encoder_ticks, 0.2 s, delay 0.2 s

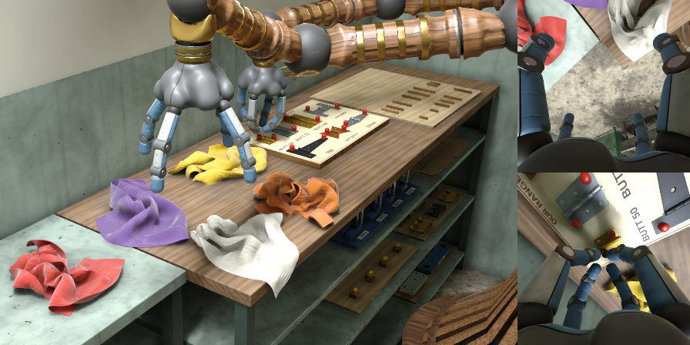R joints -1 80 -89 66 75 -89 -29, 745 158 65, 8 -6 -100, -11 99 -7, 22, tips 0 -21 178, 20 0 179, 0 20 179, -20 0 179. L joints 19 78 61 80 -71 -116 -2, 520 800 258, 0 0 -100, 0 -100 0, 195, tips 0 110 179, 110 0 179, 0 -110 179, -110 0 179. Torso joints 275. Base. Camera -95 1694 746, 43 -79 -43, -87 -49 2
2036,2962,1038,2799,2901,1039,1720,22,0,-21,178,20,0,179,0,20,179,-20,0,179,2263,2934,2740,2963,1238,732,2028,195,0,110,179,110,0,179,0,-110,179,-110,0,179,275,0,0,2048

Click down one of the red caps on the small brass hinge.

2020,2987,999,2832,2861,1023,1597,22,0,-20,178,21,0,179,0,21,179,-20,0,178,2263,2934,2739,2963,1238,731,2028,195,0,110,179,110,0,179,0,-110,179,-110,0,179,275,0,0,2048
